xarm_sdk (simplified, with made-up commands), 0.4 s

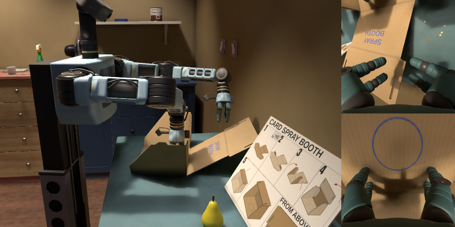R 378 47 14, 1 0 -100, 2 100 0, 112, tips 19 -66 131, 19 67 131, -19 67 131, -19 -66 131. L 581 188 133, -1 -47 -88, 3 88 -48, 41, tips 19 28 112, 19 -29 113, -19 -29 113, -19 29 113. Base. Camera 446 -1116 552, -8 96 -28, 100 8 -1
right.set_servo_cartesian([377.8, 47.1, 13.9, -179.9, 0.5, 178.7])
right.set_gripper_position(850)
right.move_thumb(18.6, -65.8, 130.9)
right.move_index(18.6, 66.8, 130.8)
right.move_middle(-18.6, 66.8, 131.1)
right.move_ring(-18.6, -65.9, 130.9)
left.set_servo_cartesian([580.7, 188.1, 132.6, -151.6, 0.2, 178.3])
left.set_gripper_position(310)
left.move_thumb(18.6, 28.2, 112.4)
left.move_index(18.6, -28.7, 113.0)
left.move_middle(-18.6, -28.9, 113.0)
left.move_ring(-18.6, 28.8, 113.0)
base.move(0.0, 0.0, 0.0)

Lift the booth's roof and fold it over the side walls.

right.set_servo_cartesian([378.1, 46.6, 0.1, -179.6, 0.4, 178.8])
right.move_thumb(18.6, -65.5, 131.7)
right.move_index(18.6, 65.9, 130.8)
right.move_middle(-18.6, 65.9, 130.9)
right.move_ring(-18.6, -65.4, 131.6)
left.set_servo_cartesian([582.3, 188.9, 131.3, -151.6, 0.1, 178.3])
left.move_thumb(18.6, 29.0, 112.4)
left.move_index(18.6, -29.4, 113.6)
left.move_middle(-18.6, -29.3, 113.6)
left.move_ring(-18.6, 29.1, 113.0)
base.move(0.0, 0.1, 0.0)
